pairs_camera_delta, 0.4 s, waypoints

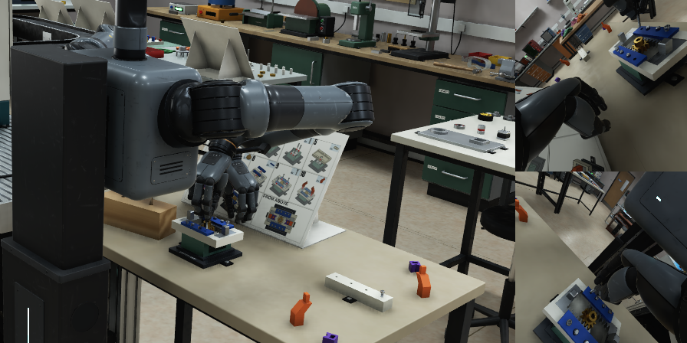R -111 91 1765, -13 97 19, -46 12 -88, 0, tips 18 42 122, 24 58 125, 6 55 125, -13 41 61. L -54 110 1972, -8 95 30, -66 -28 70, 19, tips 17 -29 123, 25 -64 125, 6 -64 125, -13 -41 67. Base. Camera 734, 8 -95 -29

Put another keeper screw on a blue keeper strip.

R: position x=-1 y=+3 z=+1 rotation rx=-0.5 ry=-0.6 rz=+1.9 grip=+1 thumb thumb_x=+0 thumb_y=+5 thumb_z=-2 index index_x=+0 index_y=-3 index_z=-1 middle middle_x=+0 middle_y=-2 middle_z=-1 ring ring_x=+0 ring_y=+0 ring_z=+0 | L: position x=+0 y=+0 z=+0 grip=+1 thumb thumb_x=+0 thumb_y=+0 thumb_z=+0 index index_x=+0 index_y=-1 index_z=+0 middle middle_x=+0 middle_y=+0 middle_z=+0 ring ring_x=+0 ring_y=+0 ring_z=+0 | base forward=+0 left=+0 turn_left=+0.0
